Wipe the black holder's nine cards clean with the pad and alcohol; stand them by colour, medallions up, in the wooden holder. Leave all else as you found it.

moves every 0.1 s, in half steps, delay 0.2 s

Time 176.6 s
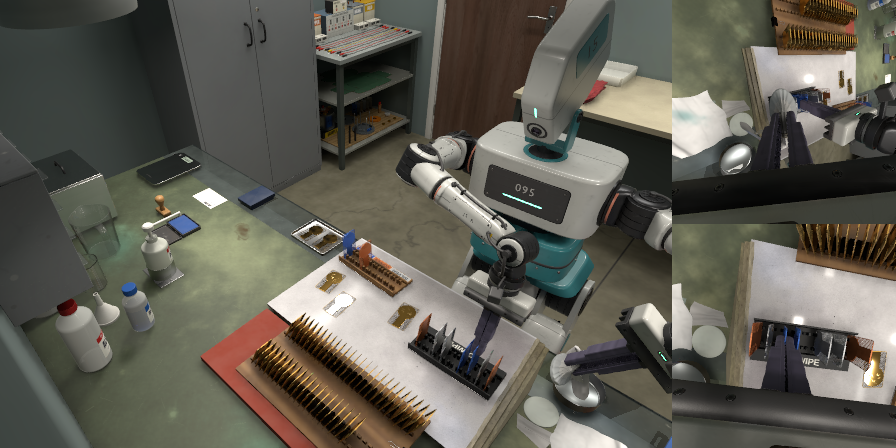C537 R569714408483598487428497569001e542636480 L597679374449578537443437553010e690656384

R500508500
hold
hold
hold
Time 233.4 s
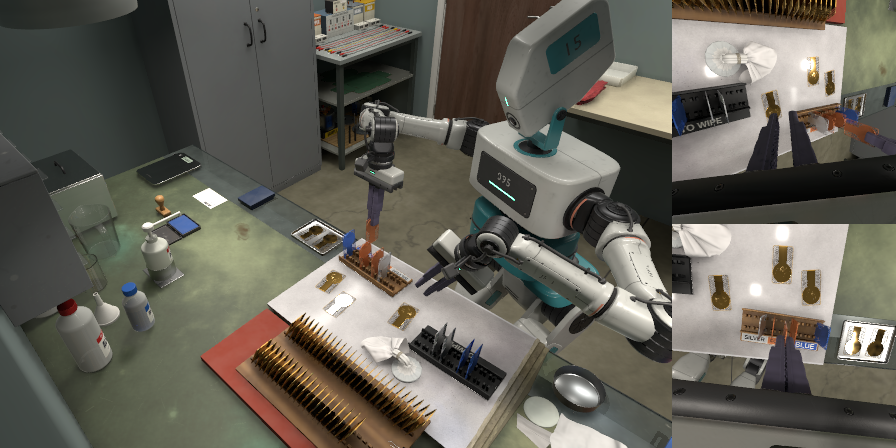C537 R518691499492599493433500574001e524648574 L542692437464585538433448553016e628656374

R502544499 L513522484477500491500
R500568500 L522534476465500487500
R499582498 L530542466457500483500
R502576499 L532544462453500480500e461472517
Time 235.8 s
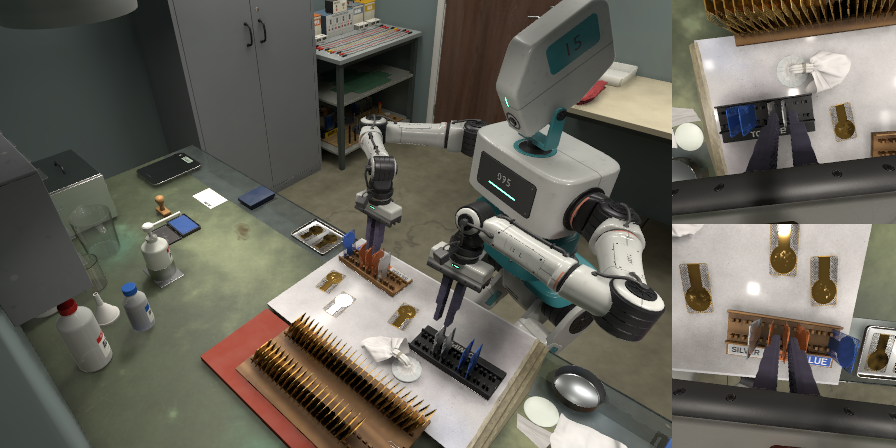C537 R518717498492599493433500574013e524660577 L553706424484598486427498568016e614649379

R500424500 L500540500
R500420500 L497544502
R500436500 L497536502
R500460500 L497522502
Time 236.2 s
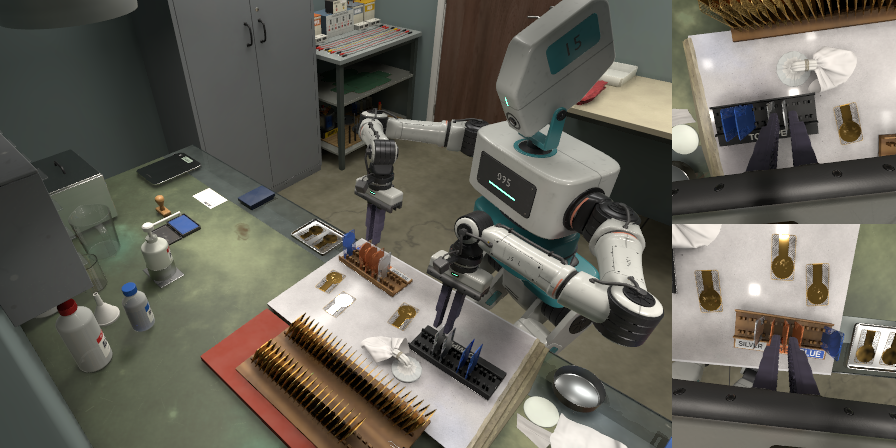C537 R518704498492599493433500574013e524655576 L553713424484598486427498568016e615652378

R500484500
hold
R500500500
L500500500500502500484
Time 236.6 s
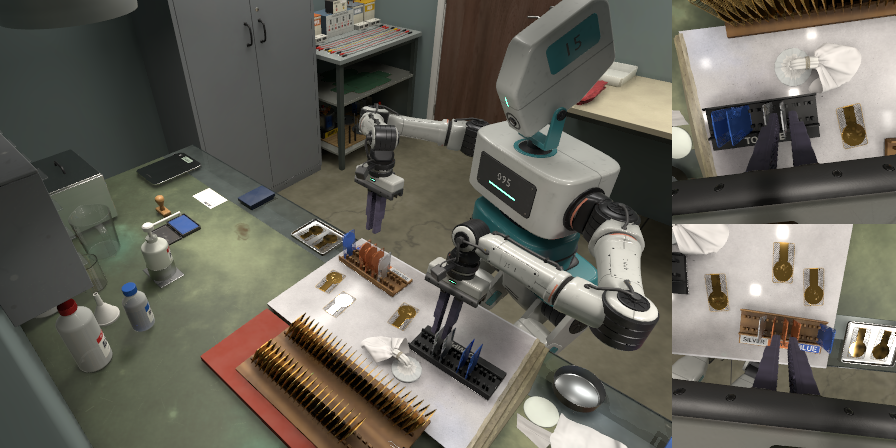C537 R518696498492599493433500574013e524651575 L552717425484598486427498568016e614654379

R500500500
hold
hold
hold
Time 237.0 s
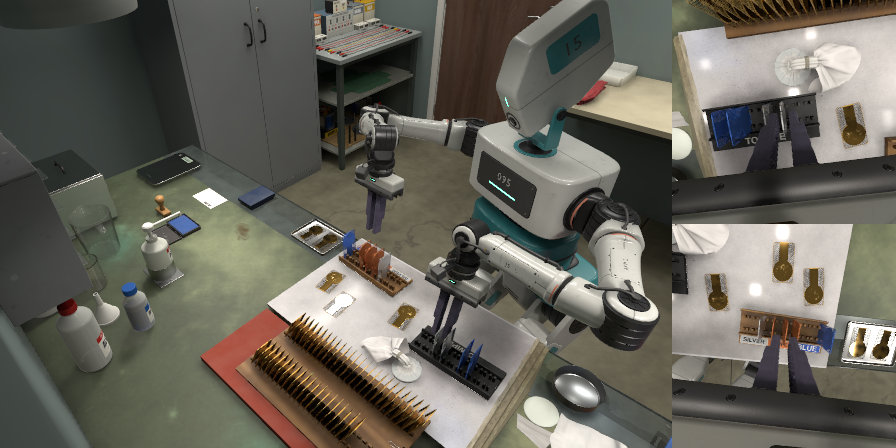C537 R518696498492599493433500574013e524651575 L552717425484598487428498569006e614654378

hold
hold
hold
L500486500
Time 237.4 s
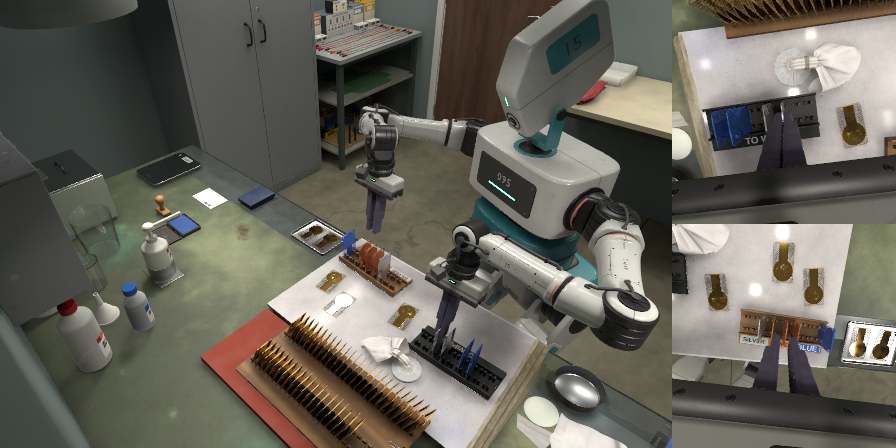C537 R518696498492599493433500574013e524651575 L552717425484598487428498569001e614654378

R500500500499502498500 L500468500
R502496496491506489500 L501440502
R505492489481510482500 L503418505
R506488484470516472500 L503408508
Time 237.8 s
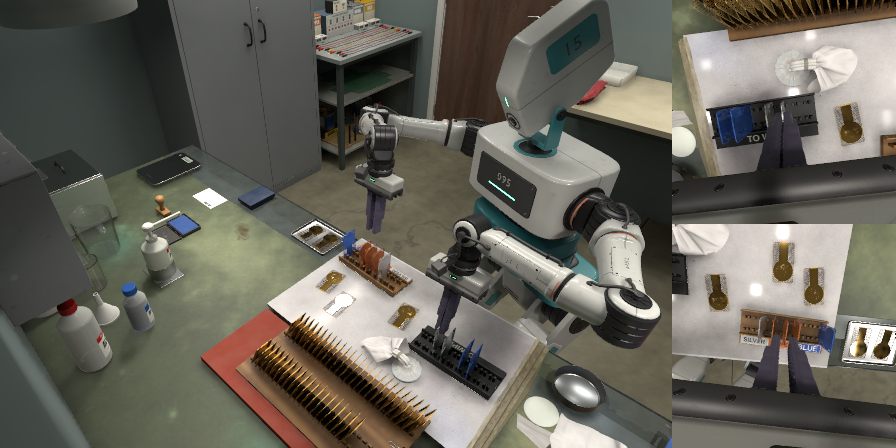C537 R519696498494599492434502575013e524651575 L553713425484598487428498569001e614653379

R507482478460520462500e512528550 L501410512504500499500
R508478476457522457500 L489434527523498506500
R507476474458522458500 L476462540542498516500
R507476474458522458500 L468480545552500521500e545526477
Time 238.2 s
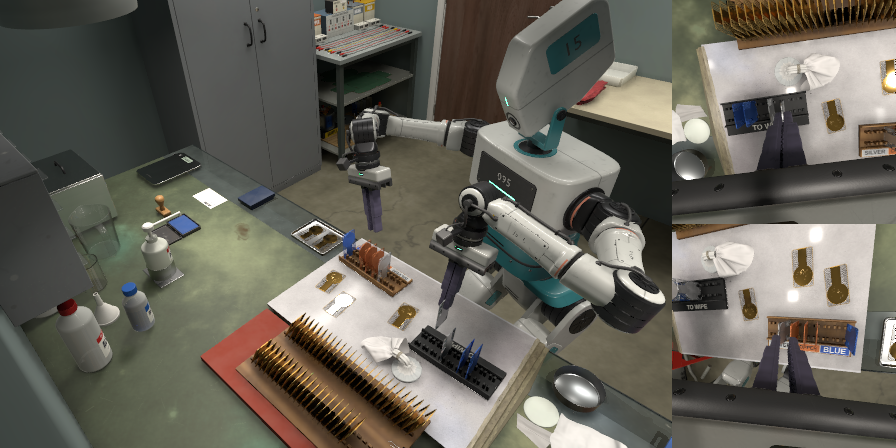C537 R520693494514593467448535578013e525656583 L553693427483598490428495569001e613645380

R503474476458522458500 L464482550556500523500
R502472477458522458500 L463482553559500523500
R502472477457522457503 L465482552560500525500
R502472477457522457500 L464480550560498525500
